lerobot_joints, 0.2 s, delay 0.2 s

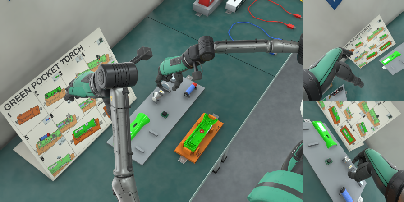R joints 69 38 -73 82 64 -47 10, 614 -109 67, 4 4 -100, 83 55 6, 19, tips 15 23 125, 15 71 126, 7 43 74, -10 40 66, -21 39 60. L joints 76 44 -32 99 54 -105 30, 548 257 374, 0 0 -100, -100 0 0, 96, tips 15 12 123, 21 -106 124, 4 -106 125, -12 -107 122, -28 -104 102. Torso joints 270. Camera 47 624 1157, 41 -47 -79, -75 -66 1
{"right_j1.pos": 68.6, "right_j2.pos": 38.3, "right_j3.pos": -73.0, "right_j4.pos": 81.7, "right_j5.pos": 63.6, "right_j6.pos": -46.5, "right_j7.pos": 10.2, "right_grip.pos": 20, "right_thumb_x.pos": 14.8, "right_thumb_y.pos": 23.1, "right_thumb_z.pos": 124.6, "right_index_x.pos": 14.8, "right_index_y.pos": 70.5, "right_index_z.pos": 125.5, "right_middle_x.pos": 6.6, "right_middle_y.pos": 43.3, "right_middle_z.pos": 74.4, "right_ring_x.pos": -9.7, "right_ring_y.pos": 40.3, "right_ring_z.pos": 66.1, "right_little_x.pos": -21.2, "right_little_y.pos": 39.0, "right_little_z.pos": 59.6, "left_j1.pos": 76.1, "left_j2.pos": 44.2, "left_j3.pos": -31.8, "left_j4.pos": 99.4, "left_j5.pos": 54.4, "left_j6.pos": -105.3, "left_j7.pos": 30.3, "left_grip.pos": 100, "left_thumb_x.pos": 15.1, "left_thumb_y.pos": 12.0, "left_thumb_z.pos": 123.1, "left_index_x.pos": 21.1, "left_index_y.pos": -105.7, "left_index_z.pos": 124.2, "left_middle_x.pos": 4.0, "left_middle_y.pos": -106.2, "left_middle_z.pos": 125.3, "left_ring_x.pos": -12.5, "left_ring_y.pos": -106.9, "left_ring_z.pos": 121.5, "left_little_x.pos": -28.1, "left_little_y.pos": -104.5, "left_little_z.pos": 102.2, "t1.pos": 270.4}

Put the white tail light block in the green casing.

{"right_j1.pos": 67.3, "right_j2.pos": 36.1, "right_j3.pos": -74.2, "right_j4.pos": 84.6, "right_j5.pos": 41.9, "right_j6.pos": -53.9, "right_j7.pos": 43.7, "right_grip.pos": 20, "right_thumb_x.pos": 14.5, "right_thumb_y.pos": 22.6, "right_thumb_z.pos": 124.6, "right_index_x.pos": 14.6, "right_index_y.pos": 70.9, "right_index_z.pos": 125.6, "right_middle_x.pos": 6.6, "right_middle_y.pos": 43.3, "right_middle_z.pos": 74.5, "right_ring_x.pos": -9.7, "right_ring_y.pos": 40.3, "right_ring_z.pos": 66.3, "right_little_x.pos": -20.5, "right_little_y.pos": 39.1, "right_little_z.pos": 59.6, "left_j1.pos": 76.1, "left_j2.pos": 44.2, "left_j3.pos": -31.8, "left_j4.pos": 99.5, "left_j5.pos": 54.4, "left_j6.pos": -105.3, "left_j7.pos": 30.3, "left_grip.pos": 100, "left_thumb_x.pos": 15.1, "left_thumb_y.pos": 12.0, "left_thumb_z.pos": 123.1, "left_index_x.pos": 21.1, "left_index_y.pos": -105.7, "left_index_z.pos": 124.2, "left_middle_x.pos": 4.0, "left_middle_y.pos": -106.2, "left_middle_z.pos": 125.3, "left_ring_x.pos": -12.5, "left_ring_y.pos": -106.9, "left_ring_z.pos": 121.5, "left_little_x.pos": -28.1, "left_little_y.pos": -104.5, "left_little_z.pos": 102.2, "t1.pos": 270.7}
